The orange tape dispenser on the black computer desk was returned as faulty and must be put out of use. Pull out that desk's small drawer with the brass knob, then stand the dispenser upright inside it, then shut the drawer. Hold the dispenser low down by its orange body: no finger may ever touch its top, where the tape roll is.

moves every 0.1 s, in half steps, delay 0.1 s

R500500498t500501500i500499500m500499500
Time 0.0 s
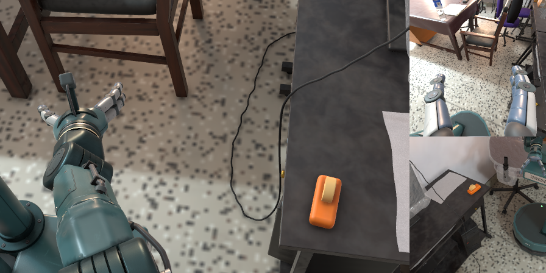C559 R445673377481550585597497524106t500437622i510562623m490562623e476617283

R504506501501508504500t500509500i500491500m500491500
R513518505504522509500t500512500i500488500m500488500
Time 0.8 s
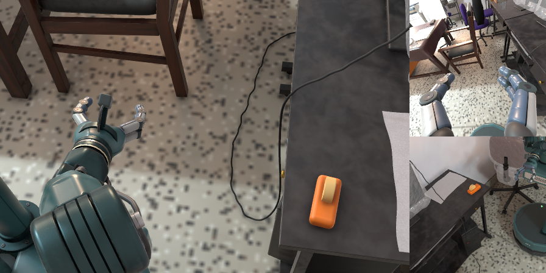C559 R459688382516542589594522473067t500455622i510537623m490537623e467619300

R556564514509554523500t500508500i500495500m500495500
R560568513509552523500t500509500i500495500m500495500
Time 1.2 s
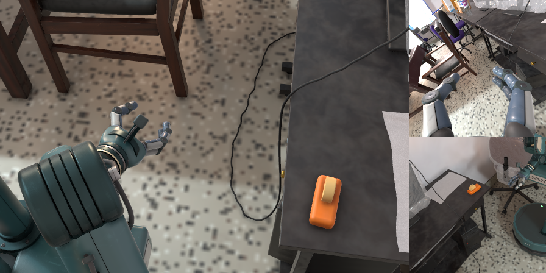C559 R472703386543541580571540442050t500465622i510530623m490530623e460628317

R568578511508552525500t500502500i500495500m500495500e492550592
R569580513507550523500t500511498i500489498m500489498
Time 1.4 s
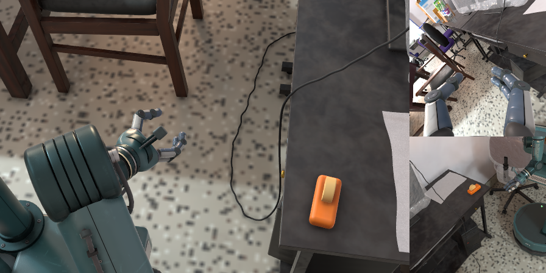C559 R480712387554544572554548431044t500469622i510528623m490528623e459634327

R572580510507548521500t500504499i500497499m500497499
R572580508509548521500t500501500i500503500m500503500
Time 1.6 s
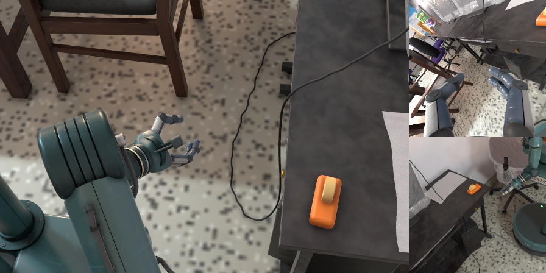C559 R488721389562547563537553424034t500474621i510522622m490522622e460640335

R572580508509546521500
R572580510507542521500
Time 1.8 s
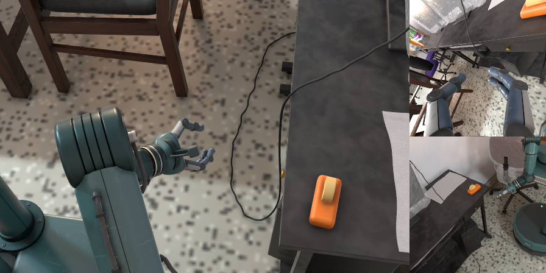C559 R494728390568549555523557421038t500473622i510525623m490525623e461644338

R572580508507540521500
R571580506506540519500
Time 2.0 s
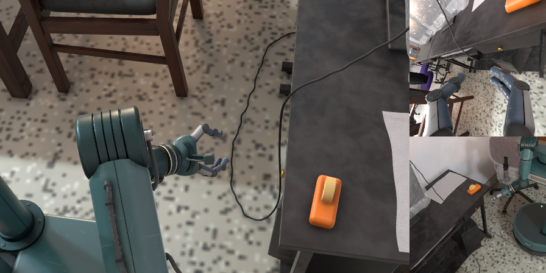C559 R503737391572553545506560420041t500472622i510527623m490527623e464651344

R571580506506538519500
R574580508506538519500
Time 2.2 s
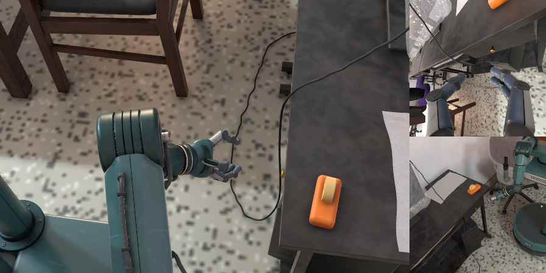C559 R510746392574557535489562422041t500472622i510528623m490528623e469658348

R563568506505532515500
R546552504505524511500
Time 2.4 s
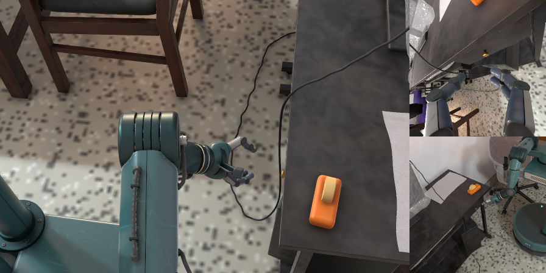C559 R519755393574561526474562426041t500472622i510528623m490528623e475666353

R527530500504514507500
R510510500
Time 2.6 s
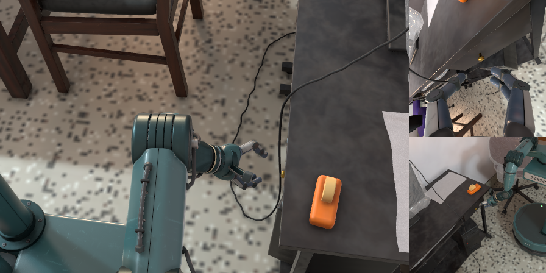C559 R523761393574564521465562430041t500472622i510528623m490528623e480672355

hold
hold
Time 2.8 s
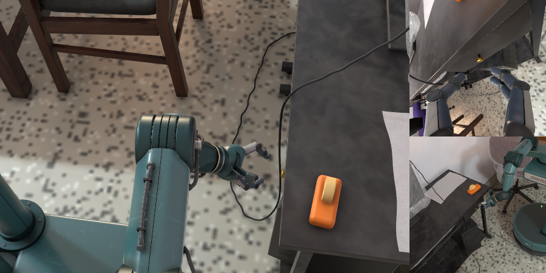C559 R524761393574564521465562430041t500472622i510528623m490528623e480672355

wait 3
R497496497
hold
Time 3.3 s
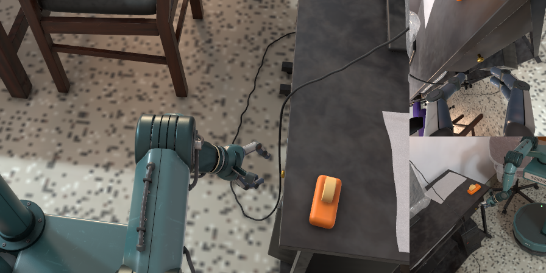C559 R524761393574564521465562430041t500472622i510528623m490528623e480672355

R500498498
hold
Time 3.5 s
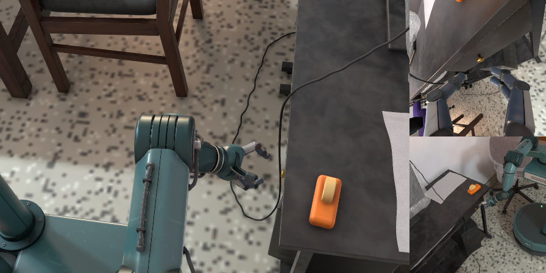C559 R524760393574564521465562430041t500472622i510528623m490528623e480672355

Rt500501500
R508508500t500505500i500495500m500495500
R523522501
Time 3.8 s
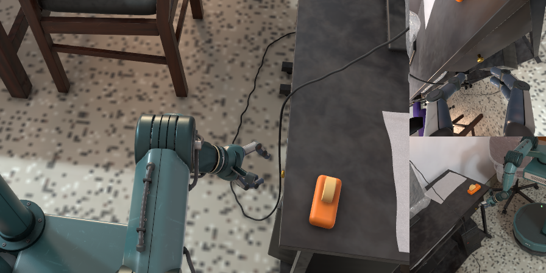C559 R524760393574564521465562430041t500472622i510528623m490528623e480672355

R533532503t500505500
R542538505t500501500i500499500m500499500
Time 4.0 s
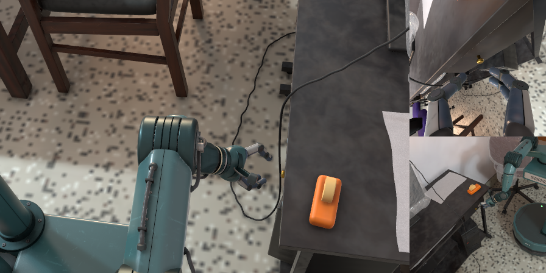C559 R526763393574564521465562430035t500475622i510525623m490525623e482675356

R540538505t500507498i500495499m500495499
R534532505t500502500i500497500m500497500
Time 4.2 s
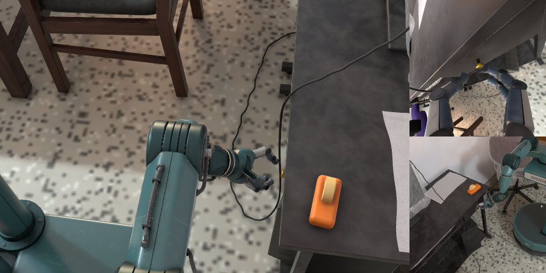C559 R531767394574564520465562430032t500477622i510523623m490523623e485679356

R526522506t500504500i500496500m500496500
R519516504t500503501i500497501m500497501
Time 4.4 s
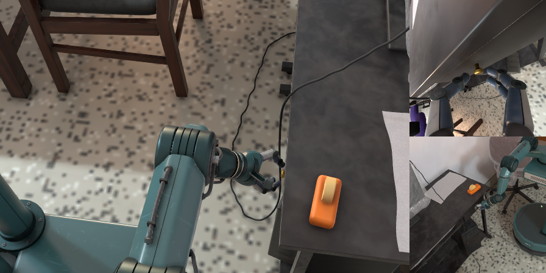C559 R535772395574564520465562430026t500480621i510520623m490520623e488685356

R513510501i500496501m500496501
Rt500504500i500496500m500496500
